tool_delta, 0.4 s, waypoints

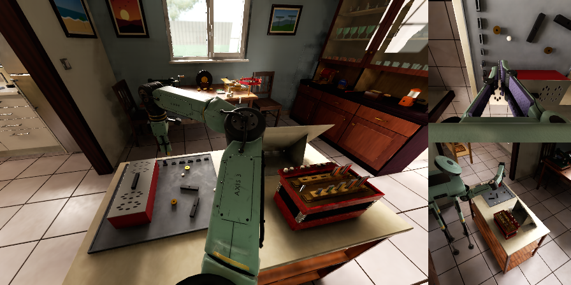R -219 395 516, 0 100 1, 19 1 -98, 3. Base. Camera 571, 0 58 82, 100 0 0

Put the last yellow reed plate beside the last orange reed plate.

R643554485499500500497 B500500500
